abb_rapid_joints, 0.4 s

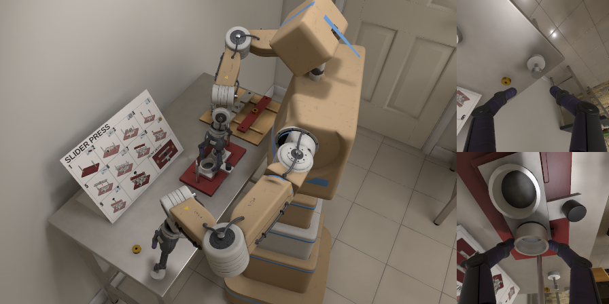R joints 94 -10 -116 91 -49 -9 41, 344 58 48, 16 26 -95, -86 51 0, 51, tips 0 -37 146, 0 31 146. L joints 102 77 -115 120 -67 -28 68, 367 488 97, 37 20 -91, -49 87 0, 56, tips 0 37 146, 0 -36 147. Torso joints 574. Base. Camera 3 922 1200, 19 -62 -76, -96 -29 0
T_ROB_R: MoveAbsJ [94.0,-10.3,-116.4,90.8,-49.4,-9.1,41.2], vmax, fine, tool0;
T_ROB_R: g_MoveTo 50.9;
T_ROB_R: Set_thumb [0.0,-36.6,145.6];
T_ROB_R: Set_index [0.0,31.0,146.2];
T_ROB_L: MoveAbsJ [101.9,77.2,-115.3,119.7,-67.2,-28.2,68.0], vmax, fine, tool0;
T_ROB_L: g_MoveTo 56.1;
T_ROB_L: Set_thumb [0.0,37.0,146.2];
T_ROB_L: Set_index [0.0,-35.7,146.9];
Set_torso [573.6];
Set_base [0.0,0.0,0.0];

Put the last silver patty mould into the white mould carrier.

T_ROB_R: MoveAbsJ [92.3,-6.2,-117.6,96.5,-44.6,-17.0,40.0], vmax, fine, tool0;
T_ROB_R: g_MoveTo 36.2;
T_ROB_R: Set_thumb [0.0,-20.6,142.1];
T_ROB_R: Set_index [0.0,6.4,139.2];
T_ROB_L: g_MoveTo 55.9;
T_ROB_L: Set_thumb [0.0,37.7,146.5];
T_ROB_L: Set_index [0.0,-36.0,146.9];
